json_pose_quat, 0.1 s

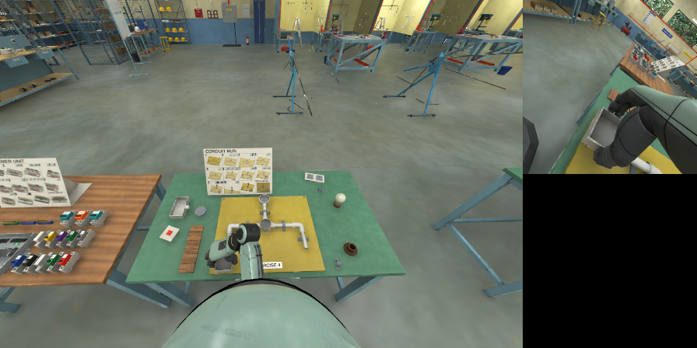R 383 166 62, 0 -1 -100, -1 100 -1, 70, tips 20 12 149, 31 100 150, 8 101 150, -13 51 67. Base. Head 0 45. Camera 110 0 891, 71 0 -71, 0 -100 0
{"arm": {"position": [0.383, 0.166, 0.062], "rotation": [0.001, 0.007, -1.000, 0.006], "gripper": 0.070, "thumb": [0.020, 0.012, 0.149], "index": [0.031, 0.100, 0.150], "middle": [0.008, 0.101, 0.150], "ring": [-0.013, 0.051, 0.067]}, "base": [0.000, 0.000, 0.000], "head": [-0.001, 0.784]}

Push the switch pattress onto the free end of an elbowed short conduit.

{"arm": {"position": [0.384, 0.166, 0.041], "gripper": 0.055, "thumb": [0.020, 0.026, 0.148], "index": [0.031, 0.092, 0.150], "middle": [0.008, 0.094, 0.149], "ring": [-0.013, 0.051, 0.068]}}
